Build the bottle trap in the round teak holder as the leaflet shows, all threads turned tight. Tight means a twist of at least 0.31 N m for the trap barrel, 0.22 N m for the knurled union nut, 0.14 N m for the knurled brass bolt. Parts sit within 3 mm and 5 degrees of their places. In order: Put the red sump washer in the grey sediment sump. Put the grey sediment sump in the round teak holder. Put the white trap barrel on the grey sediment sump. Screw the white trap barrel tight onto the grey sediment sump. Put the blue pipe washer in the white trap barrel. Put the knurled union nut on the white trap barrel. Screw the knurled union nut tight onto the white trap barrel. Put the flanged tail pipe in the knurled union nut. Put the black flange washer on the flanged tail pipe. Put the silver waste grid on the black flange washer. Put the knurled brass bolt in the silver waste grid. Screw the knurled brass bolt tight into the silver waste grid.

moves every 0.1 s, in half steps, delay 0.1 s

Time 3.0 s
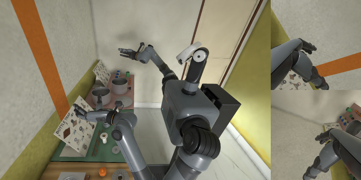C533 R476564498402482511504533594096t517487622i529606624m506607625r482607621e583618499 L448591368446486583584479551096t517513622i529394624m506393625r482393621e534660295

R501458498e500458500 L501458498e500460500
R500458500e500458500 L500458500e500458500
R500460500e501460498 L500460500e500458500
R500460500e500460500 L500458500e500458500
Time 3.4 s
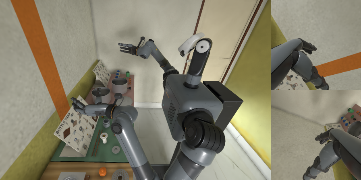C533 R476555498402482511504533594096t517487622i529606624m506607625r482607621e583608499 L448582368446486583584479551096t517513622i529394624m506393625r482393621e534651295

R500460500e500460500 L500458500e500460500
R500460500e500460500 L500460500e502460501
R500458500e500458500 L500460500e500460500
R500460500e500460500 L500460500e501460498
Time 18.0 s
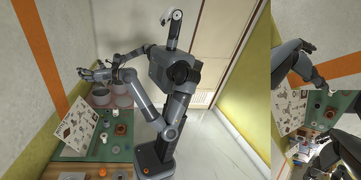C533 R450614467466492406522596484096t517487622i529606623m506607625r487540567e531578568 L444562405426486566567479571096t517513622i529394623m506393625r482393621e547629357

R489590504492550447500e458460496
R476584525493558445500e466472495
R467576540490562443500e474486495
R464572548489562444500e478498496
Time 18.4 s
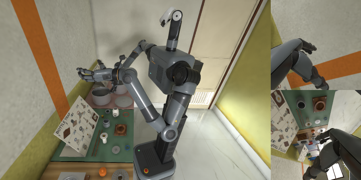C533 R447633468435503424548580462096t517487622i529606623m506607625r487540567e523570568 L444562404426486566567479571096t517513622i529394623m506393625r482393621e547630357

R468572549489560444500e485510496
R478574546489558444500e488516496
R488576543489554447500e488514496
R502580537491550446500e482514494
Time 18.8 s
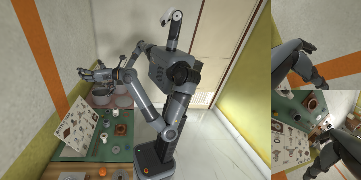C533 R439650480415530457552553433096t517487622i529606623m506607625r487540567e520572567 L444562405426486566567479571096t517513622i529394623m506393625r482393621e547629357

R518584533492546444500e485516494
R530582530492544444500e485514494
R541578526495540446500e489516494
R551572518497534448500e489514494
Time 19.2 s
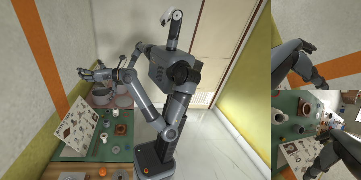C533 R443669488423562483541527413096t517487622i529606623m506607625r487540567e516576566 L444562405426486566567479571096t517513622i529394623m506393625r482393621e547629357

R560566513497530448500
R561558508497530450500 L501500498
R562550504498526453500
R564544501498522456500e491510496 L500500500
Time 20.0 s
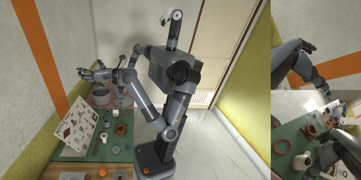C533 R470693492478597500513503401096t517487622i529606623m506607625r487540567e512580563 L444562405426486566567479571096t517513622i529394623m506393625r482393621e547629357

R539512494500510477500e491504496
R531508496499506482500
R524504495499504484500
R515504496500504490500
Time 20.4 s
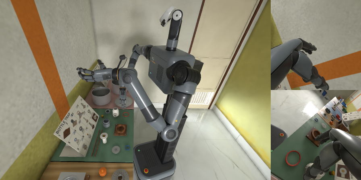C533 R480696490495600500506500400096t517487622i529606623m506607625r487540567e510581563 L444562405426486566567479571096t517513622i529394623m506393625r482393621e547629357

R508502499
hold
hold
hold
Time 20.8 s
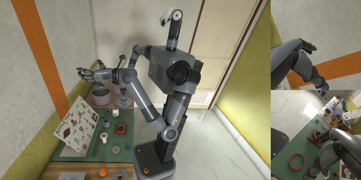C533 R482697490500600500504500400096t517487622i529606623m506607625r487540567e510581563 L444562405426486566567479571096t517513622i529394623m506393625r482393621e547629357

R500524500t500502501i500499501m500498500
R500550500t500507502i499493501m500493500
R500568500t500511502i499489501m500488500
R500572500t500510501i499486501m500488500
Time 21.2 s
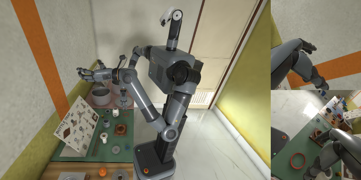C533 R482702490500600500504500400096t517489623i529603624m506605625r487540567e510586562 L444562404426486566567479571096t517513622i529394623m506393625r482393621e547629357

R500568500500498500500t500512500i499488500m500488500
R500558500t500510500i499489500m500488500
R500546500t500510500i500496500m500494500
R500536500t500505500i500496500m500495500
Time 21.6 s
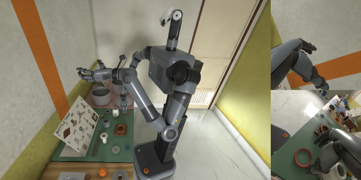C533 R482717490500600500505500400068t517504624i527587625m506589625r487540567e511598557 L444562405426486566567479571096t517513622i529394623m506393625r482393621e547629357

R500520500t500503500m500497500
R500506500i500499500m500498500
Rt500510499i500495499m500494499r500500498
Rt499500500i500499500m500499500r500499500
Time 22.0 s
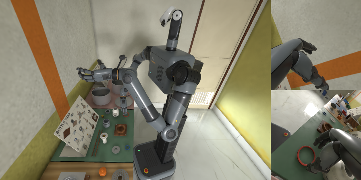C533 R482722490500600500505500400058t517509624i527584625m506584625r487540567e511602555 L444562405426486566567479571096t517513622i529394623m506393625r482393621e547629357

Rt500508500i500495500m500496500r500500499
R503502500t500497500i500502500m500502500r500500501
R507506498
R510508497m500502500
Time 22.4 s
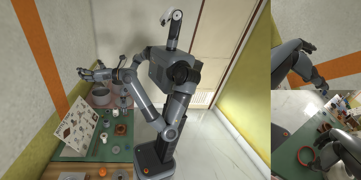C533 R482722490500600500505500400049t517515624i527580625m506581624r487540566e511603555 L444562405426486566567479571096t517513622i529394623m506393625r482393621e547629357

R508508496t500498500
R507508498
R506508499500502500500
R504510498
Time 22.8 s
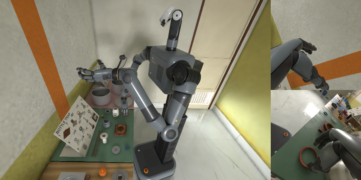C533 R484724489500600500505500400055t517511624i527583624m506583624r487540566e512604554 L444562405426486566567479571096t517513622i529394623m506393625r482393621e547629357

R504510498
R503510500
R500510500
R500512500
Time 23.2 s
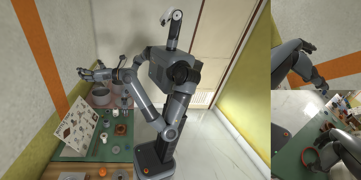C533 R485726489500600500504500400055t517511624i527583624m506583624r487540566e512605553 L444562405426486566567479571096t517513622i529394623m506393625r482393621e547629357

R500512500
R500510500
R500508500
R500500500
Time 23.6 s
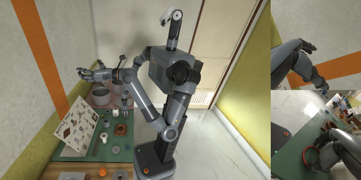C533 R485728489500600500504500400056t517511624i527583624m506583624r487540566e513607552 L444562405426486566567479571096t517513622i529394623m506393625r482393621e547629357

hold
R500500500
hold
hold
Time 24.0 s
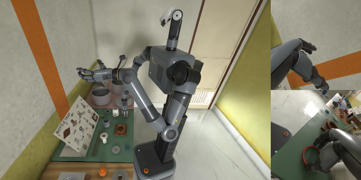C533 R484728489500600500504500400056t517511624i527583624m506583624r487540566e512607552 L444562405426486566567479571096t517513622i529394623m506393625r482393621e547629357

hold
Rt500504500i500496500m500496500
Rt500505500i499490500m500491500
Rt500505500i499495500m500495500
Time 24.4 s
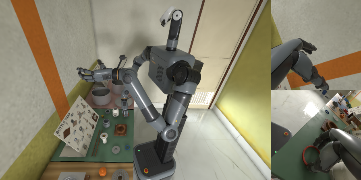C533 R485728489500600500504500400052t517512624i527581624m506581624r487540566e512607552 L444562405426486566567479571096t517513622i529394623m506393625r482393621e547629357

Rt500504500i500495500m500501500
Rt500502500i500500501m500499500
R500502500t500506499i500498500m500497499r500500499
Rt501509499i500496500m500494499r500500497
R500502500t501511499i500496499
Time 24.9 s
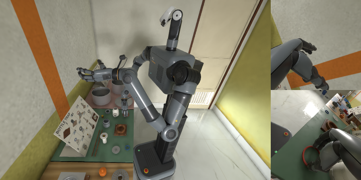C533 R485728489500600500504500400047t517514624i526576625m506579625r487540566e513607552 L444562405426486566567479571096t517513622i529394623m506393625r482393621e547629357

Rm500494499r500500497
Rr500500497
Rr500500497
Rr500500497
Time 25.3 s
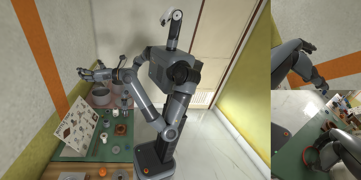C533 R484728489500600500504500400047t517514624i526576624m506579625r487540562e513607552 L444562405426486566567479571096t517513622i529394623m506393625r482393621e547629357

hold
R500498500r500501497
R500492500
R501486498
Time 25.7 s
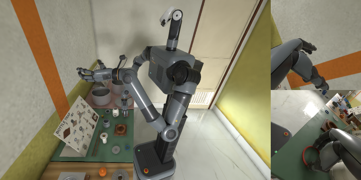C533 R485728489500600500504500400047t517514624i526576624m506579625r487541559e512607552 L444562405426486566567479571096t517513622i529394623m506393625r482393621e547629357

R504480495r500501499
R507474488500504500500
R508462473501510498500
R505452454500516500500
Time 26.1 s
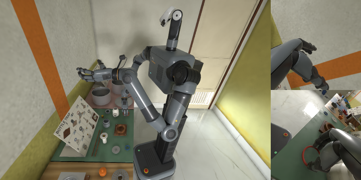C533 R485724487500600500503500400047t517514624i526576624m506579625r487542557e512604554 L444562405426486566567479571096t517513622i529394623m506393625r482393621e547629357

R493446432500522500500
R475444419498530499500
R452448417499536502500
R438458419500538503500
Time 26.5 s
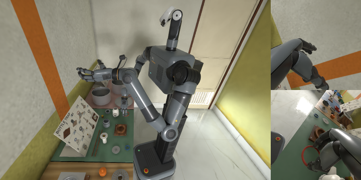C533 R483712474501600500487500401047t516514624i526576624m506578625r487542557e521607555 L444562405426486566567479571096t517513622i529394623m506393625r482393621e547629357

R426466422502538501500
R415474427502538501500
R410484433500536503500
R409492442499536502500
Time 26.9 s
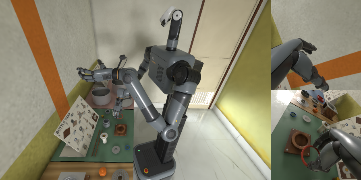C533 R468705458501600501459501409046t517515624i526576624m506578625r487542557e528622543 L444562405426486566567479571096t517513622i529394623m506393625r482393621e547629357

R411500456499534502500
R416508472500528503500
R428516493502522501500
R446524509500514500500
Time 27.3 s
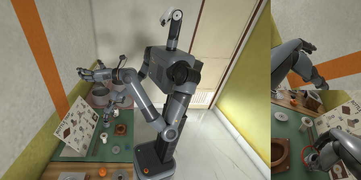C533 R448704449500600500438500422046t517515624i526576624m506578625r487542557e524632528 L444562404426486566567479571096t517513622i529394623m506393625r482393621e547629357

R468530513
R486528509
R498516503500500503500
hold
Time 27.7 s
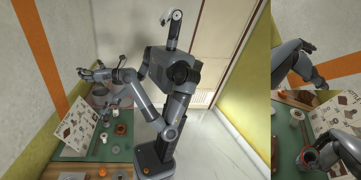C533 R440710451501600500433501426046t517515624i526576624m506578625r487542557e520633523 L443562405426486566567479571096t517513622i529394623m506393625r482393621e547629357

hold
hold
R498500506500500497500
R496500509498502496500
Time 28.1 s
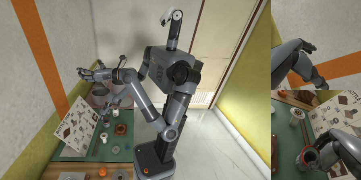C533 R440711451500600500433500426046t517515624i526576624m506578625r487542557e520633523 L444562404426486566567479571096t517513622i529394623m506393625r482393621e547629357

R495500506
hold
hold
hold
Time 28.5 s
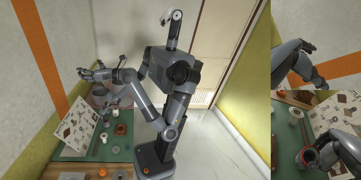C533 R440711452502600499432500427046t517515624i526576624m506578625r487542557e519633524 L444562405426486566567479571096t517513622i529394623m506393625r482393621e547629357

R502502501
R500506503
R500510503
R500510500
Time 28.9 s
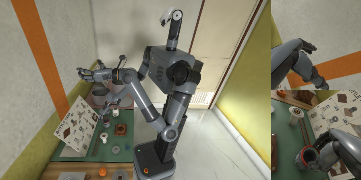C533 R440711452502600499432501427046t517515624i526576624m506578625r487542557e520633524 L444562405426486566567479571096t517513622i529394623m506393625r482393621e547629357

R501510498
R500510497
R500508500
hold
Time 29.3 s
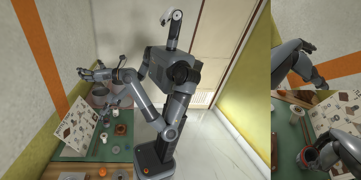C533 R440714452502600499432501427046t517515624i526576624m506578625r487542557e519633523 L444562405426486566567479571096t517513622i529394623m506393625r482393621e547629357

hold
hold
Rt501508499i500497500m500496499
Rt501502499i500502500m500501499r500499504
Rt500495500i501508500m500506500r500500506
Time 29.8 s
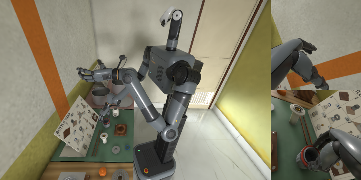C533 R440714452502600499432501427046t517515624i526576625m506578625r487542557e519633523 L444562405426486566567479571096t517513622i529394623m506393625r482393621e547629357

Rt500493500i501510500m500508500r500500507
Rt500492500r500500506
Rt500496500m500503500r500499504
hold
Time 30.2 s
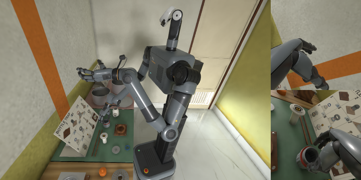C533 R440714452502600499432501427060t517509624i527585625m506585625r487542565e519633523 L444562405426486566567479571096t517513622i529394623m506393625r482393621e547629357

Rr500499501
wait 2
R503502500t500498500i500502500m500503500
R504504501t500492500i501508500m500508500
R506506499
R506508499
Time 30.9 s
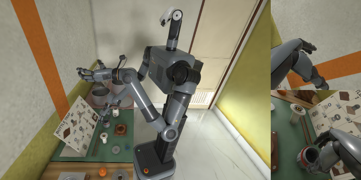C533 R440715452502600499432501427068t517505624i527589625m506589625r487540567e520633523 L444562405426486566567479571096t517513622i529394623m506393625r482393621e547629357

R503508500
R502508501500500503500
R500508500
R502508501
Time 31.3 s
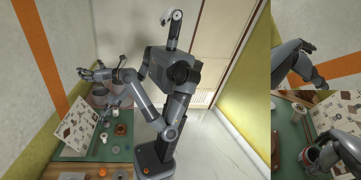C533 R441716452501600499432500427078t517499624i528594625m506594625r487540567e520634522 L444562405426486566567479571096t517513622i529394623m506393625r482393621e547629357

R500506500
R500506500
R498504499
hold
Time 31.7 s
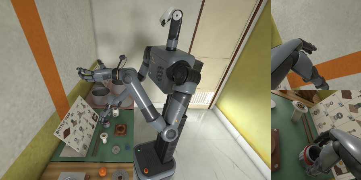C533 R441718452500600500432500427078t517499623i528594625m506594625r487540567e520634521 L444562405426486566567479571096t517513622i529394623m506393625r482393621e547629357

hold
hold
R503500500t500506500i499494500m500494500
Rt500512500i499489500m500489500
Rt500512500i499488500m500488500
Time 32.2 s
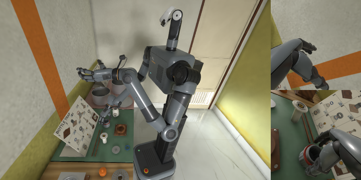C533 R441718452500600500432500427076t517500624i528593625m506593625r487540567e520634521 L444562405426486566567479571096t517513622i529394623m506393625r482393621e547629357

Rt500502500i500499500m500499500
Rt501505500i500499500m500499499r500500498
Rt501510500i500498500m500498499r500500497
Rt501509500
Rt500510500i500494500m500495500r500500497
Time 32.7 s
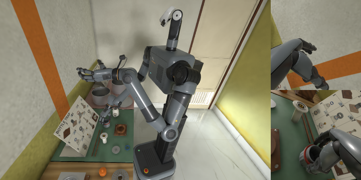C533 R441718452500600500432500427062t517508624i527586625m506586624r487540565e520634521 L444562405426486566567479571096t517513622i529394623m506393625r482393621e547629357

R502496501m500494500r500500497
R500494500r500500497
R500492500r500500497
R500490500
